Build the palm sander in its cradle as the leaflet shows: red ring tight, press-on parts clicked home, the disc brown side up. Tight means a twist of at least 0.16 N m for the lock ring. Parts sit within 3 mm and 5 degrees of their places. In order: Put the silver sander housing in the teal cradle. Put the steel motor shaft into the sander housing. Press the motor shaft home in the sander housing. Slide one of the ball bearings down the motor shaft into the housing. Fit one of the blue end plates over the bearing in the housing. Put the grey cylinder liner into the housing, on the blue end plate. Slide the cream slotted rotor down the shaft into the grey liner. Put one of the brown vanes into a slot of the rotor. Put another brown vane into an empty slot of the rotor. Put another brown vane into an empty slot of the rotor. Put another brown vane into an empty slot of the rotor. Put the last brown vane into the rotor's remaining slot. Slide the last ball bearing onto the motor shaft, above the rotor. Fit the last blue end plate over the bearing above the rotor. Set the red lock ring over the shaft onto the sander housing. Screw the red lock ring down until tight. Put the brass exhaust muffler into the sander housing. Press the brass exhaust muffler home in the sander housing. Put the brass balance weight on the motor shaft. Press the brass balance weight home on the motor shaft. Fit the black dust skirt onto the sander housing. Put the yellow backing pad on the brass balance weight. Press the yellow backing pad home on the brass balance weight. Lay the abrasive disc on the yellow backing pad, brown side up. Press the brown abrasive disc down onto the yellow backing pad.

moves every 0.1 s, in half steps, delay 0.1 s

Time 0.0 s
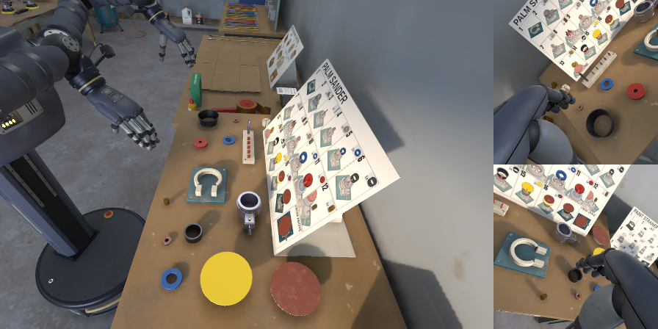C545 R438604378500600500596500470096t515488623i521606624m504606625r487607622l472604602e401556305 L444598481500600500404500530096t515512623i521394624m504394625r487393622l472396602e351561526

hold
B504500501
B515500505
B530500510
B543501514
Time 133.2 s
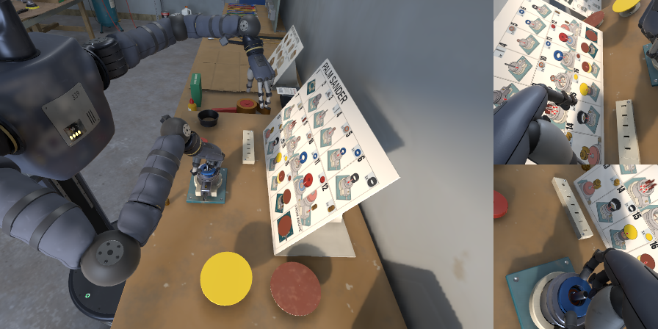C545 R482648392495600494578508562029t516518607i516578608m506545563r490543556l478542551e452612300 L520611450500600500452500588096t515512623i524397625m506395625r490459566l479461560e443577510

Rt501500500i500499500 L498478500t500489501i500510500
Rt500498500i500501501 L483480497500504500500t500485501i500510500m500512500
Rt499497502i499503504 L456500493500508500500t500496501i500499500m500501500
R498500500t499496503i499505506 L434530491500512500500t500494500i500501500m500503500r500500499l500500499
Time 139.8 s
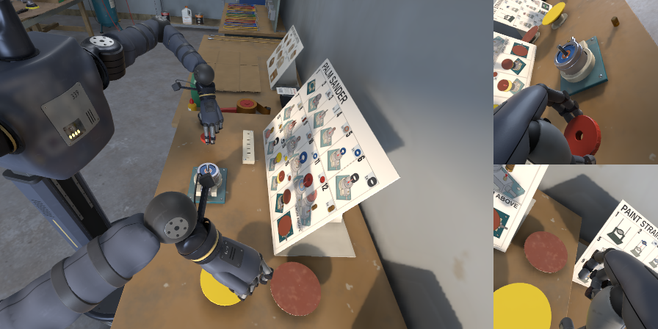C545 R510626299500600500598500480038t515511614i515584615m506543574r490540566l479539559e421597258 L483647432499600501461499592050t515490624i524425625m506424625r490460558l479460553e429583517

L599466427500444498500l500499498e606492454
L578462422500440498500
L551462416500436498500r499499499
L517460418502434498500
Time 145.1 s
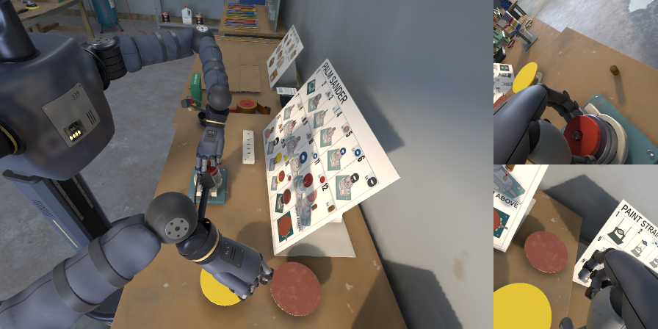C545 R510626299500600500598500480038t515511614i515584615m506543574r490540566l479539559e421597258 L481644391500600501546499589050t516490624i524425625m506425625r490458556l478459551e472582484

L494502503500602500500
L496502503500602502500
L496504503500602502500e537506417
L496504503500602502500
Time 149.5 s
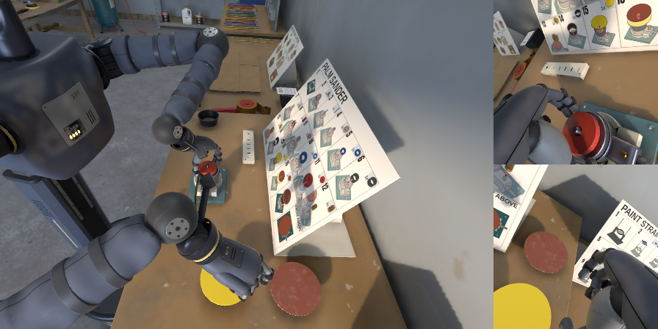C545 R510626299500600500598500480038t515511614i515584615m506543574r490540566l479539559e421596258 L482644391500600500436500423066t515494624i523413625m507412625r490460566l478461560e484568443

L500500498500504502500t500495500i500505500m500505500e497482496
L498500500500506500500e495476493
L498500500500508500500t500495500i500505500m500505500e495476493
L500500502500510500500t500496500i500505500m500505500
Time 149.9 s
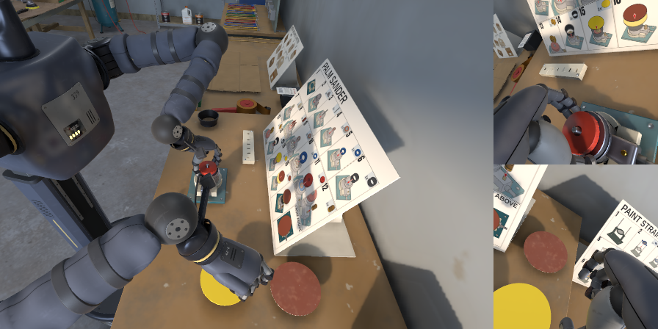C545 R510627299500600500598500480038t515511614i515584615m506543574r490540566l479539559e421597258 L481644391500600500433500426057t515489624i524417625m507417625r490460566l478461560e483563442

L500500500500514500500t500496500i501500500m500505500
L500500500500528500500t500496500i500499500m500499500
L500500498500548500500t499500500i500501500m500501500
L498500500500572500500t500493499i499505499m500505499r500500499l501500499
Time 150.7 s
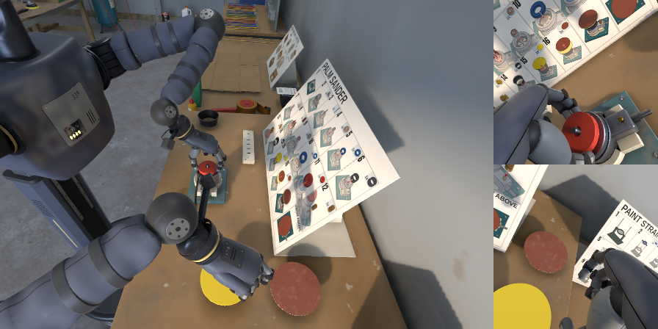C545 R510626299500600500598500480038t515511614i515584615m506543574r490540566l479539559e421597258 L482644392500600500402500520051t516485624i524419625m506419625r490460563l479461557e478559463

L498500502500604500500
L498500502498606500500i499511499r500500497e450480587
L498500502498600502500r500499497l500500498
L498498502498574500500
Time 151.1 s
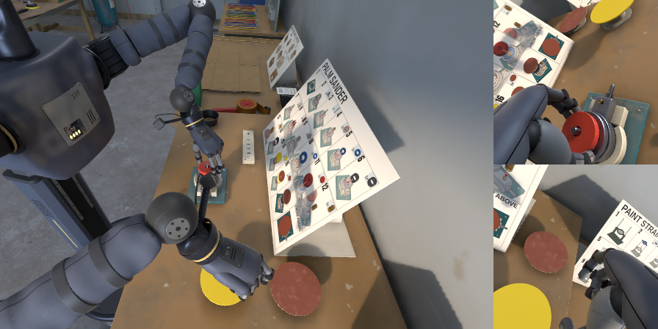C545 R510626299500600500598500480038t515511614i515584615m506543574r490540566l479539559e421596258 L482644392500600501436499577051t516485624i524419625m506419625r490460560l479460554e469554480

L500498500498544500500r500499497l500500498
L500498500498532502500
L500498500500530502500
L500500500500528500500t500480496r499499499l500499499e496470478
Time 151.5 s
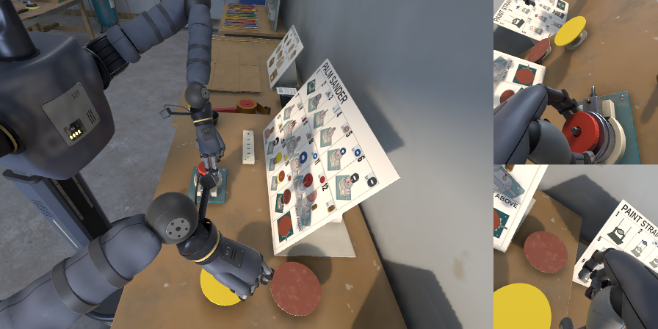C545 R510627299500600500598500480038t515511614i515584615m506543574r490540566l479539559e421596258 L482644392500600500462500592051t516485624i524420625m506420626r490459557l479460552e467546477

L500500500500528500500e499494494
L500498502500528500500e500504502
L502498502500530500500r500498499l500499499e503514508
L502500500500530500500
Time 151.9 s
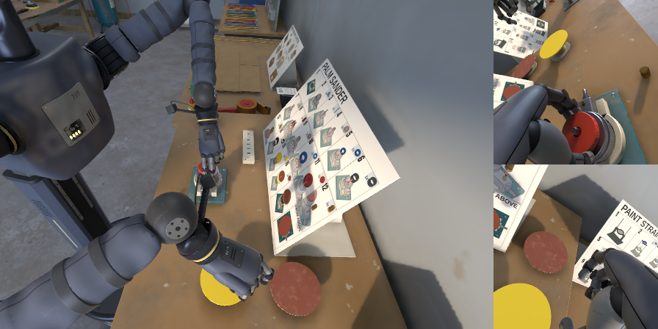C545 R510626299500600500598500480038t515511614i515584615m506543574r490540566l479539559e421596258 L482644392500600500482500598051t516486624i524420625m506420626r490458556l478459551e467546477

L500498500500530500500
L498498500500530500500e503570542
L500498500500532500500
L500498500500532500500e504558524
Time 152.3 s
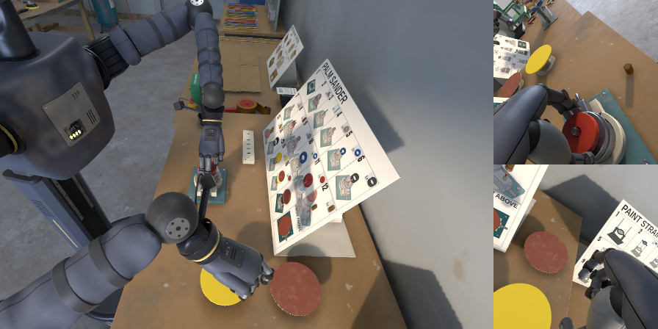C545 R510627299500600500598500480038t515511614i515584615m506543574r490540566l479539559e421597258 L482644392500600500504500600051t515486624i524420625m506420626r490457556l478458551e468560484

L500498500500534500500e507562515
L500498500500558500500e514574502
L500500500500584500500
L502498500500600500500
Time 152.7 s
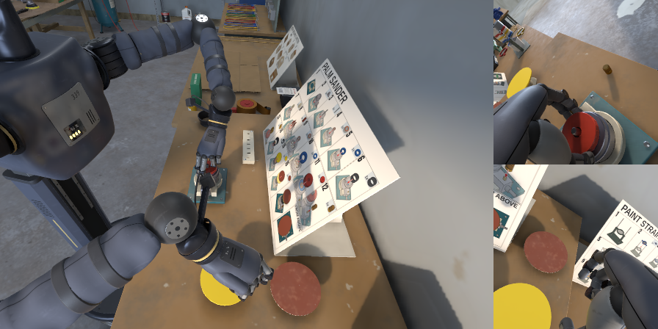C545 R510626299500600500598500480038t515511614i515584615m506543574r490540566l479539559e421597258 L482644392500600500545500589051t515486624i524420625m506420626r490457556l478458551e472574483

L502498500500604500500
L500498500500604500500e541514418
L500498498500604500500
L500498498500606498500e532496410
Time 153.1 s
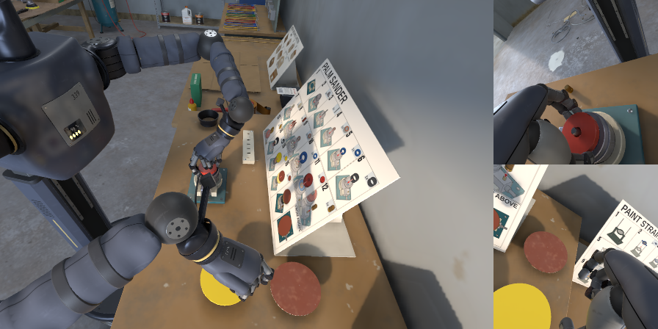C545 R510626299500600500598500480038t515511614i515584615m506543574r490540566l479539559e421596258 L482644392499600500595501532051t515486624i524420625m506420626r490457556l478458551e480579467

L500498498500600498500
L500498498502566500500
hold
L500498502502504498500
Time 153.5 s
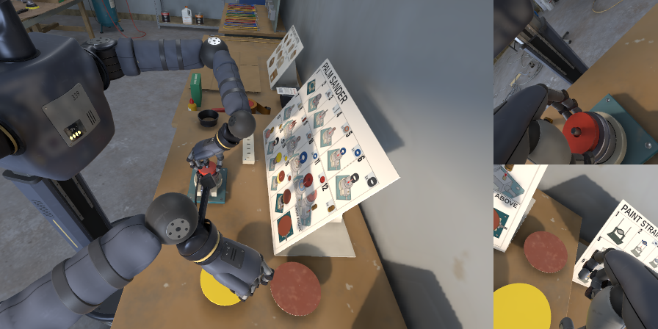C545 R510627299500600500598500480038t515511614i515584615m506543574r490540566l479539559e421597258 L482644391499600500599501484051t515486624i524420625m506420626r490457556l478458551e483579456

L500498502
hold
Lt500483498i499508499m500509498
L500498500500498500500t500494500i500503500m500503500
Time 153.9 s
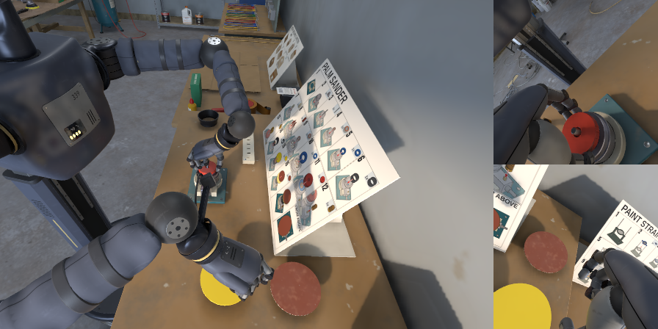C545 R510626299500600500598500480038t515511614i515584615m506543574r490540566l479539559e421597258 L482644391500600500599500484051t515486624i524420625m506420626r490457556l478458551e483579455

L500498500500494500500t500501500i500499500m500499500
L500498500500490500500t500502500i500498500m500498500
L500498500500486500500t500503500i500497500m500497500
L500500500500476500500t500504500i500496500m500496500e496492515
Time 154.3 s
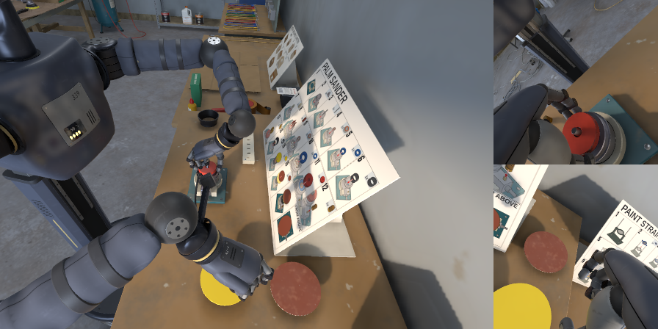C545 R510626299500600500598500480038t515511614i515584615m506543574r490540566l479539559e421597258 L482644391500600500600500491056t515488624i524418625m506417626r490457556l478458551e483579457

L500500500500462500500t500506500i500494500m500494500r500501502l500501501
L500500502500436500500i500496500m500496500r500502506l501502505
L498500502500410500500t500503500m500498499r500502504l500501504e474498577
L499500504500398500500r500501507l501501506
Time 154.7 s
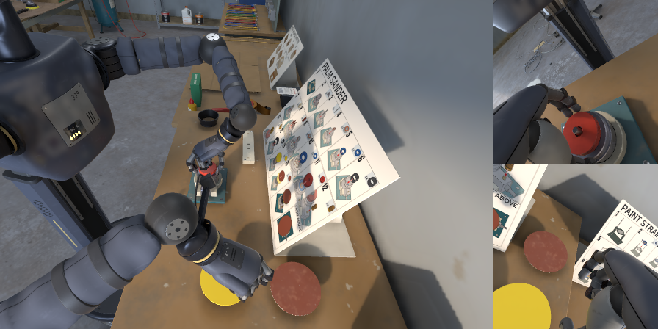C545 R510627299500600500598500480038t515511614i515584615m506543574r490540566l479539559e421597258 L482644391500600500593500536066t515494624i524413626m507412626r490459560l478460554e480578467

L499500504500394500500r500501505
L498500502500394500500r500501505l501501504e457482580
L498498500498396498500r500500502l500500502
L498498498498412498500r500500501e465462546
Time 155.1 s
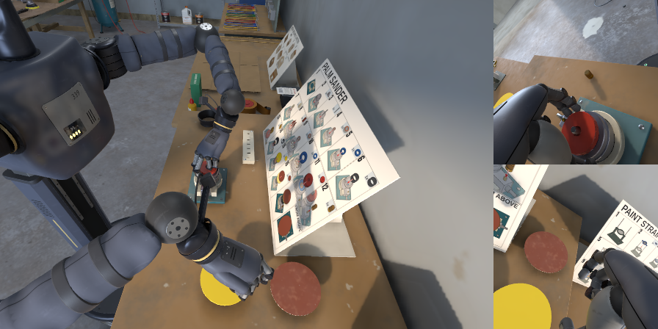C545 R510626299500600500598500480038t515511614i515584615m506543574r490540566l479539559e421596258 L482644392500600501541499591067t515494624i524413626m507412625r490460566l479461559e471574484

L496500501498430500500l500500501e476454524
L498500500500438500500
L498500500500440500500
L498500500500444500500e491488506
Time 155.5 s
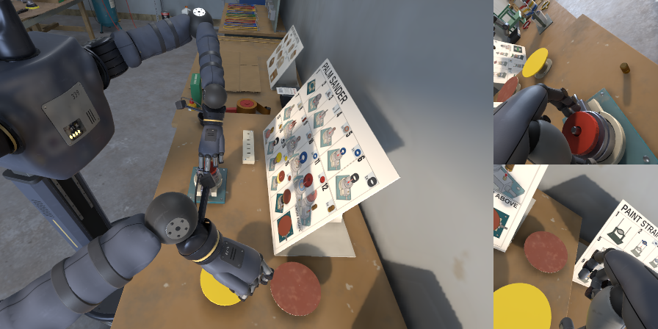C545 R510627299500600500598500480038t515511614i515584615m506543574r490540566l479539559e421596258 L482644392500600501492499600067t515494624i524413626m507412625r490460566l479461560e467564487

L498500500500446500500e493524517
L498500500500446500500
L500500500500438500500
L500500498500428500500
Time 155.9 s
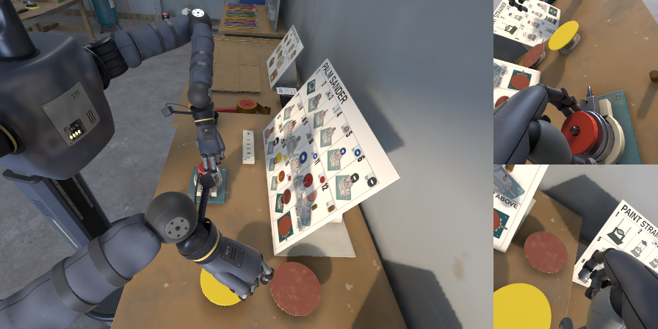C545 R510626299500600500598500480038t515511614i515584615m506543574r490540566l479539559e421596258 L481644392499600500446499584067t515494624i524413626m507412625r490460566l479461560e467569490

L502498498500420498500
L502498498500408498500
L500500498500398500500e553518418
L499500496502396500500
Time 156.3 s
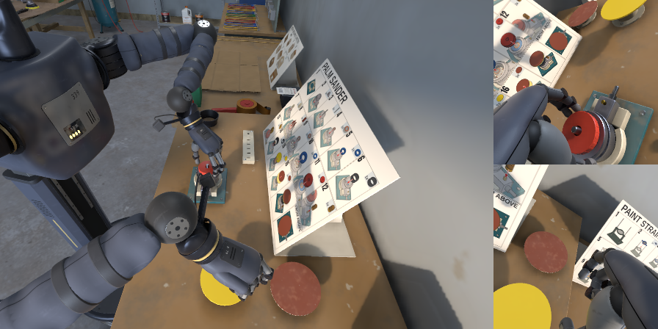C545 R510626299500600500598500480038t515511614i515584615m506543574r490540566l479539559e421597258 L481644392499600499405500530067t515494624i524413626m507412625r490460566l479461560e474575480

L499500496502394500500e554516384
L500500498502394500500e541510384
L500502498504394501500e531472379
L500502500504394501500e517438382
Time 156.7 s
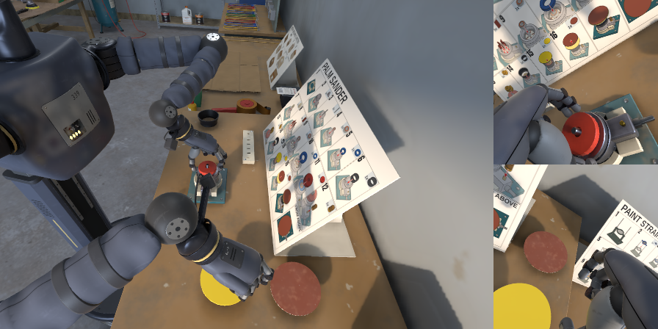C545 R510627299500600500598500480038t515511614i515584615m506543574r490540566l479539559e421597258 L481644391499600499407499463067t515494624i524413626m507412625r490460566l479461560e483576456

L500498500504398499500e506422400
L498498500502432500500e498448438
hold
hold
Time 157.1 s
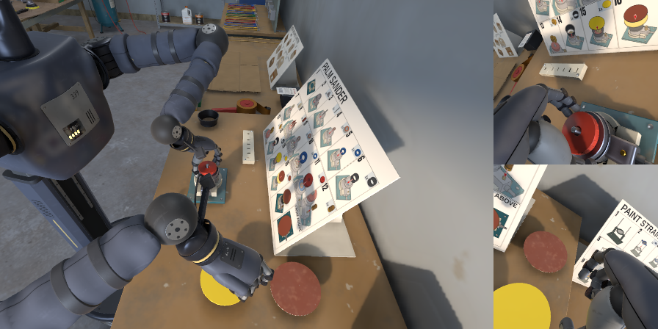C545 R510627299500600500598500480038t515511614i515584615m506543574r490540566l479539559e421596258 L482644391501600500436500423067t515494624i524413626m507412625r490460566l479461560e483565442

L500500502500500502500
Lt500497500i500503500m500503500
Lt500495500i500505500m500505500
L500500500500504500500
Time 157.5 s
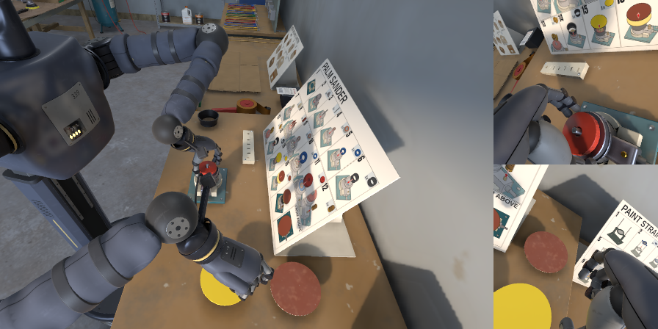C545 R510626299500600500598500480038t515511614i515584615m506543574r490540566l479539559e421596258 L482644391500600500436500423060t515491624i524416626m506416625r490460566l479461560e483565442

L500500502500506500500t500496500i500505500m500505500
L500500502500508500500t500496500i499500500m500505500
L500500500500510500500t500496500i500499500m500505500
L498500498500514500500t500496500m500499500
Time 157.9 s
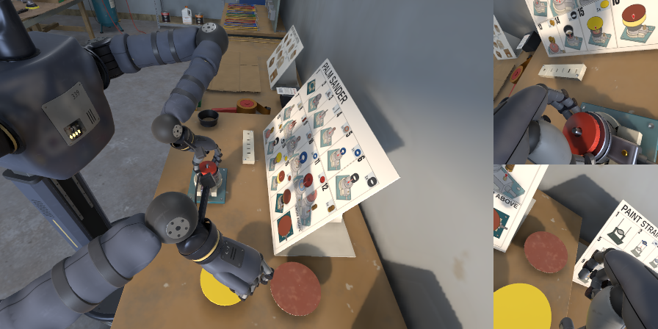C545 R510626299500600500598500480038t515511614i515584615m506543574r490540566l479539559e421596258 L482644391500600500432500427055t515488624i523417626m506419625r490460566l479461560e483565443

L498500498500528500500t500499500i500501500m500501500
L500500500500544500500t500492499i500505500m500506499r500500499l500500498
L500500502500568500500t501485498i499509499m500511498r500500497l501500497e490478540
L500500502500590500500t501481497i499510499m500512497
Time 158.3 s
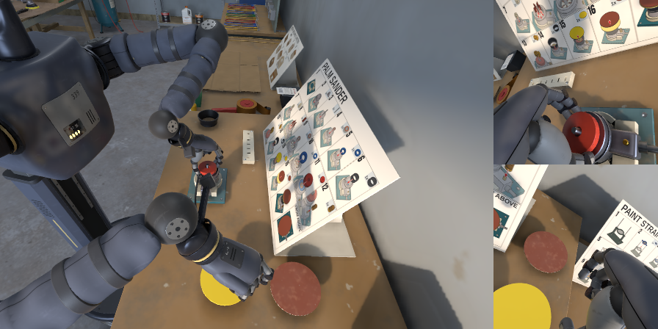C545 R510627299500600500598500480038t515511614i515584615m506543574r490540566l479539559e421597258 L482644391500600500412500453052t515486624i524419625m506419625r490460565l479461558e482562448

L498498500500602500500t501480497i499510499m500513498r500500497l501499497e478476585
L498498500500604500500i499510499r500500497
L498498502500604500500l500500498e461486606
L498498502498604500500m500512497r500500497l500500498
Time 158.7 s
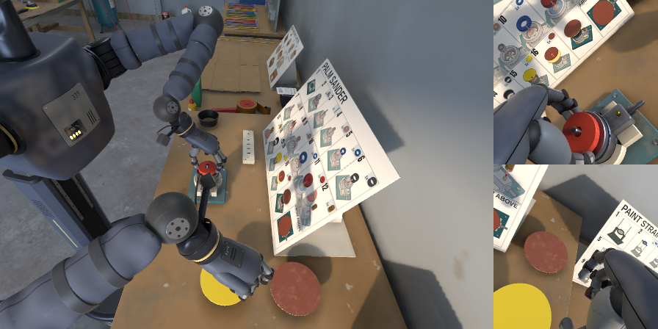C545 R510626299500600500598500480038t515511614i515584615m506543574r490540566l479539559e421597258 L482644392500600501404500528050t516485624i524419625m506420626r490460561l479460555e476558468

L498500502498604500500e451482585
L498500502500602500500t500480496r500499497l500499498
L498498500500576500500
L500498500498546502500
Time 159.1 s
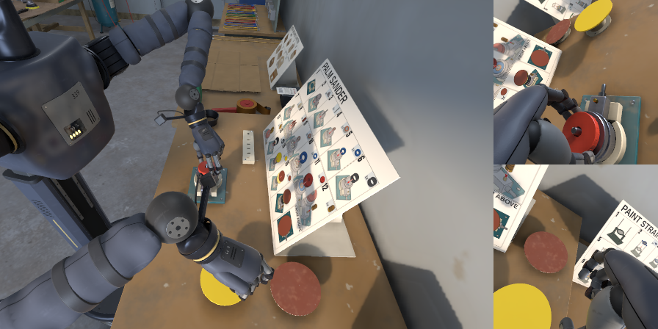C545 R510626299500600500598500480038t515511614i515584615m506543574r490540566l479539559e421596258 L482644392501600501445500583050t515485624i524419625m505420625r490459558l479460553e468552480

L500498500498532502500r500499498l500499498
L500498500500530500500
L500498502500528500500e495472483
L500498500500528500500m501512497r499499499e497490494
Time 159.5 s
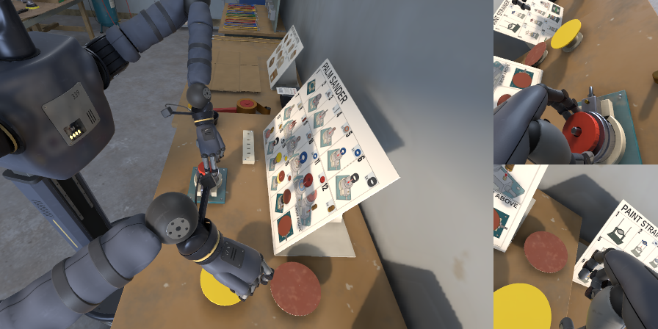C545 R510627299500600500598500480038t515511614i515584615m506543574r490540566l479539559e421596258 L482644392500600500466500594050t515485624i524420625m505420625r490458556l478459551e467545476

L500498502500528500500e500500500
L500498502500530500500e503512504
L500498500500530500500
L500498500500530500500
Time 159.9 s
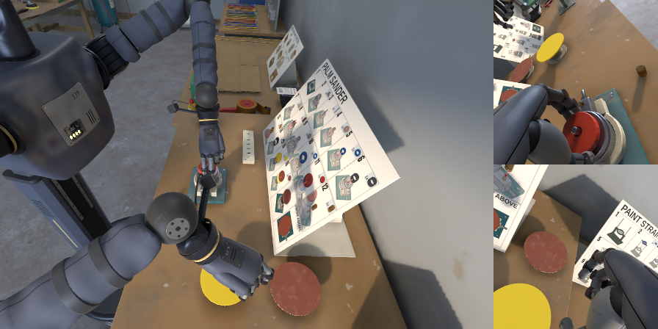C545 R510627299500600500598500480038t515511614i515584615m506543574r490540566l479539559e421597258 L482644392500600500487500599050t515486624i524420625m506420625r490458556l478459551e467549478

L500498500500532500500e505574542
L500498500500532500500
L500498500500530500500e504558524
L500498500500532500500
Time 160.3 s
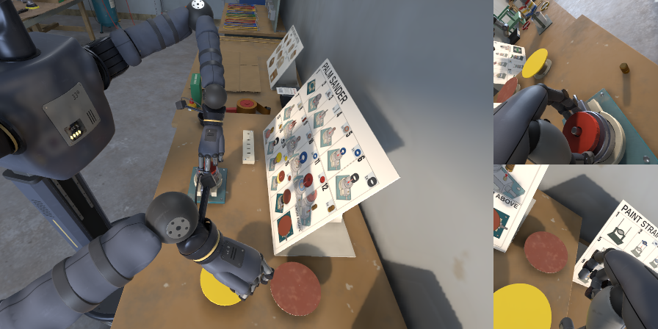C545 R510626299500600500598500480038t515511614i515584615m506543574r490540566l479539559e421597258 L482644392500600500512500599050t515485624i524420625m506420625r490458556l478459551e468563485

L500498500500556500500e514570502
L500498500500584500500
L502498500498598500500
L502498500500602500500e541522430
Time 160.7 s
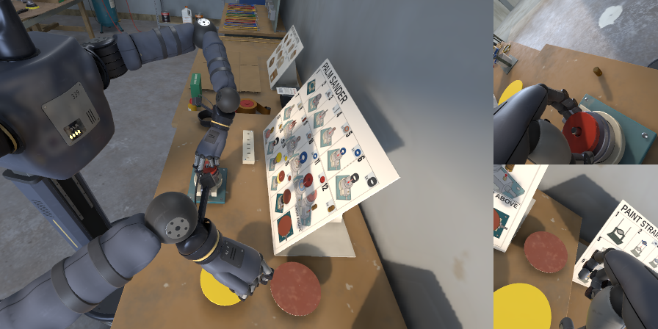C545 R510626299500600500598500480038t515511614i515584615m506543574r490540566l479539559e421596258 L482644392500600500560500580050t515485624i524420625m506420625r490458556l478459551e474576480

L500498500500604500500
L500498498500606500500e538502411
L500498498500606500500
L500498498502602498500e526494411
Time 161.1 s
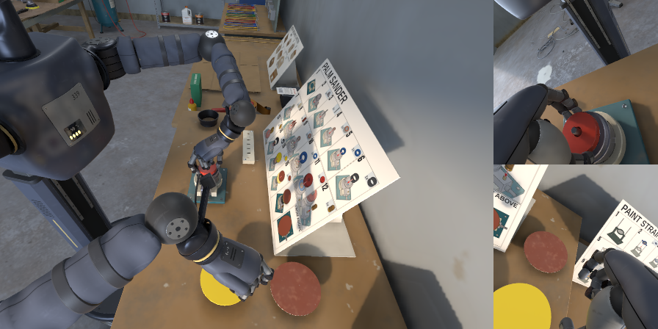C545 R510627299500600500598500480038t515511614i515584615m506543574r490540566l479539559e421597258 L482644392499600499599501514050t515485624i524420625m506420625r490458556l478459551e481578463

L500498498502570498500
L500496500502528500500
L500498502
hold
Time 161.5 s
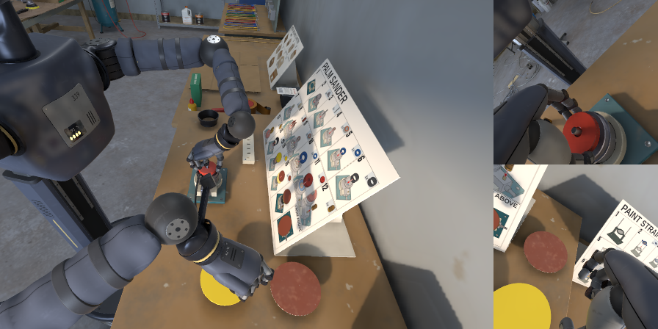C545 R510626299500600500598500480038t515511614i515584615m506543574r490540566l479539559e421597258 L482644391499600500599501484050t515485624i524420625m506420625r490458556l478459551e483577455

Lt499480497r500499500
hold
L500496500
hold
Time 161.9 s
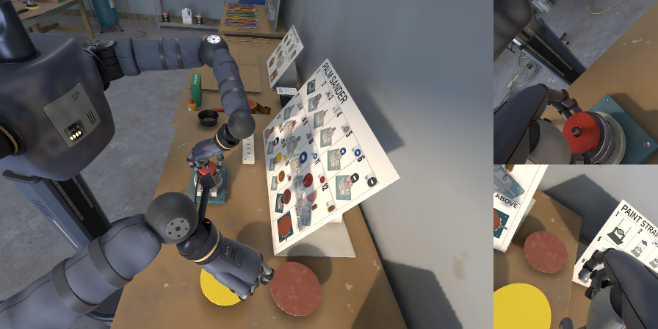C545 R510626299500600500598500480038t515511614i515584615m506543574r490540566l479539559e421597258 L482644391500600500599500484051t515485624i524420625m506420625r490457556l478459551e483577455

L500496500
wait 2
L500496500500498500500t500488499i499506500m500507499
L500496500500494500500t500498500i500501500m500501500
L498496500500490500500t500501500i500499500m500499500
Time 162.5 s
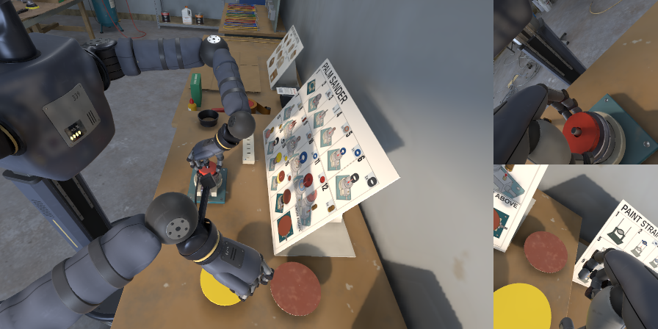C545 R510626299500600500598500480038t515511614i515584615m506543574r490540566l479539559e421597258 L482644391500600500599500486052t514486625i524419626m506419626r490457556l478459551e483577455

L498496500500486500500t500502500i500497500m500498500
L500498500500476500500t500503500i500496500m500497500
L500500500500460500500t501507500i500494500m500494500r500501501l500501501
L500502502500432500500i500496500r500500503l501502503e483496558
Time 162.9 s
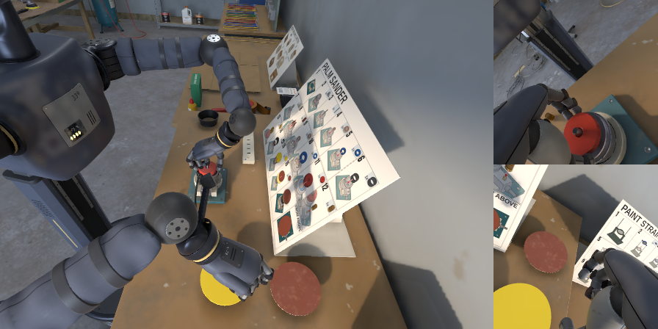C545 R510626299500600500598500480038t515511614i515584615m506543574r490540566l479539559e421597258 L482644391500600500600500505060t514490625i524415626m506416626r490457556l478459551e482578460

L498500502500408498500t501504500r500501504l501502505
L499498504500396498500m500499500r500503505e466492587
L499500504498394500500r500502506
L498500502498394500500l500500502e456480578
